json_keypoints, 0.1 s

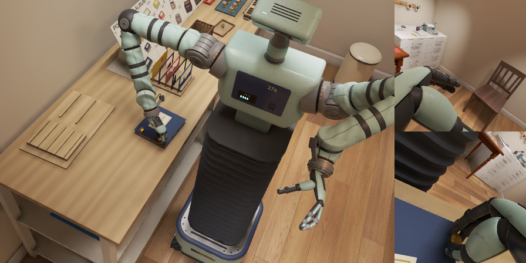R 134 -333 38, 0 0 -100, 50 87 0, 9, tips 13 27 104, 20 49 105, 5 49 105. L 498 206 497, 68 -58 -44, -61 -78 9, 81, tips 13 10 103, 18 -89 104, 3 -89 105. Base. Camera 1059 99 1322, -62 -18 -76, -41 90 11
{"right": {"points": [134.1, -332.1, 158.0, 126.6, -345.3, 38.0, 141.2, -319.9, 37.9], "thumb": [12.7, 27.4, 104.2], "index": [20.0, 49.2, 104.8], "middle": [4.9, 49.4, 105.4]}, "left": {"points": [415.9, 276.4, 550.5, 466.7, 166.9, 502.0, 528.5, 245.7, 493.0], "thumb": [12.7, 10.3, 103.3], "index": [17.8, -89.0, 104.3], "middle": [3.4, -89.5, 105.3]}, "base": [0.0, 0.0, 0.000]}

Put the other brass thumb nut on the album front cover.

{"right": {"points": [133.9, -330.8, 156.5, 127.4, -339.1, 36.6, 139.6, -323.3, 36.5], "thumb": [12.7, 38.6, 100.3], "index": [18.7, 43.3, 102.8], "middle": [4.9, 44.6, 103.7]}, "left": {"points": [416.0, 276.0, 550.5, 466.9, 166.5, 502.0, 528.7, 245.4, 493.0]}}
